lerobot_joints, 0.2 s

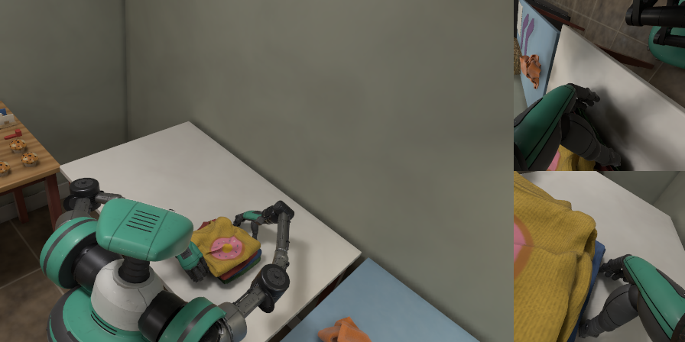R joints 97 13 -78 42 114 -76 -51, 645 -18 19, -21 5 -98, 20 98 1, 94, tips 15 -7 124, 21 102 125, 4 101 125, -12 102 122, -28 101 104. L joints 85 50 -72 139 74 -72 -32, 381 35 38, 47 9 -88, 30 92 26, 93, tips 16 7 124, 21 -101 125, 4 -101 125, -12 -101 122, -28 -101 104. Torso joints 141. Base. Camera -355 -477 1197, 71 33 -61, 54 -82 18
{"right_j1.pos": 96.9, "right_j2.pos": 13.5, "right_j3.pos": -77.8, "right_j4.pos": 42.2, "right_j5.pos": 113.7, "right_j6.pos": -75.6, "right_j7.pos": -51.1, "right_grip.pos": 98, "right_thumb_x.pos": 14.9, "right_thumb_y.pos": -7.3, "right_thumb_z.pos": 124.1, "right_index_x.pos": 20.8, "right_index_y.pos": 102.1, "right_index_z.pos": 125.2, "right_middle_x.pos": 4.0, "right_middle_y.pos": 101.0, "right_middle_z.pos": 125.0, "right_ring_x.pos": -12.3, "right_ring_y.pos": 101.9, "right_ring_z.pos": 121.7, "right_little_x.pos": -27.6, "right_little_y.pos": 100.6, "right_little_z.pos": 103.9, "left_j1.pos": 85.1, "left_j2.pos": 49.8, "left_j3.pos": -71.6, "left_j4.pos": 139.1, "left_j5.pos": 73.7, "left_j6.pos": -72.1, "left_j7.pos": -32.2, "left_grip.pos": 97, "left_thumb_x.pos": 15.6, "left_thumb_y.pos": 6.8, "left_thumb_z.pos": 124.2, "left_index_x.pos": 20.9, "left_index_y.pos": -101.1, "left_index_z.pos": 125.3, "left_middle_x.pos": 4.1, "left_middle_y.pos": -101.3, "left_middle_z.pos": 125.5, "left_ring_x.pos": -12.4, "left_ring_y.pos": -101.3, "left_ring_z.pos": 121.7, "left_little_x.pos": -27.7, "left_little_y.pos": -101.1, "left_little_z.pos": 104.1, "t1.pos": 140.6, "forward.pos": 0.0, "left.pos": 0.0, "turn_left.pos": 0.0}

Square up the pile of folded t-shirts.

{"right_j1.pos": 96.7, "right_j2.pos": 13.9, "right_j3.pos": -77.7, "right_j4.pos": 43.4, "right_j5.pos": 113.6, "right_j6.pos": -75.8, "right_j7.pos": -51.1, "right_grip.pos": 97, "right_thumb_x.pos": 15.4, "right_thumb_y.pos": -7.5, "right_thumb_z.pos": 123.6, "right_index_x.pos": 22.5, "right_index_y.pos": 100.9, "right_index_z.pos": 126.0, "right_middle_x.pos": 4.6, "right_middle_y.pos": 101.7, "right_middle_z.pos": 125.1, "right_ring_x.pos": -12.0, "right_ring_y.pos": 101.3, "right_ring_z.pos": 121.9, "right_little_x.pos": -28.3, "right_little_y.pos": 100.2, "right_little_z.pos": 104.6, "left_j1.pos": 85.2, "left_j2.pos": 49.6, "left_j3.pos": -71.5, "left_j4.pos": 138.7, "left_j5.pos": 73.8, "left_j6.pos": -72.2, "left_j7.pos": -32.5, "left_grip.pos": 97, "left_thumb_x.pos": 13.8, "left_thumb_y.pos": 6.9, "left_thumb_z.pos": 124.2, "left_index_x.pos": 21.0, "left_index_y.pos": -101.8, "left_index_z.pos": 125.6, "left_middle_x.pos": 3.6, "left_middle_y.pos": -101.5, "left_middle_z.pos": 125.6, "left_ring_x.pos": -12.0, "left_ring_y.pos": -101.6, "left_ring_z.pos": 121.4, "left_little_x.pos": -27.6, "left_little_y.pos": -100.7, "left_little_z.pos": 103.8, "t1.pos": 140.6, "forward.pos": 0.0, "left.pos": 0.2, "turn_left.pos": 0.0}
